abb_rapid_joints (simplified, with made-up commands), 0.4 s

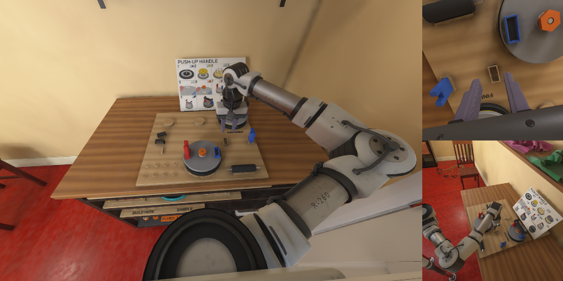R joints 71 102 -81 111 -75 94 42, 677 -109 153, 0 1 -100, 1 100 1, 33. Torso joints 600. Base. Head -4 49. Camera 248 -6 569, 66 -5 -75, -7 -100 0
MoveAbsJ [71.4,101.7,-80.5,111.0,-75.0,94.2,41.6], v10, fine, tool0;
g_MoveTo 33.5;
Set_torso [600.1];
Set_base [0.0,0.0,0.0];
Set_head [-4.1,48.6];

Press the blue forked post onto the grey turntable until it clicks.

MoveAbsJ [74.4,98.9,-84.8,99.6,-80.1,93.8,25.8], v300, fine, tool0;
Set_base [0.1,0.0,0.0];
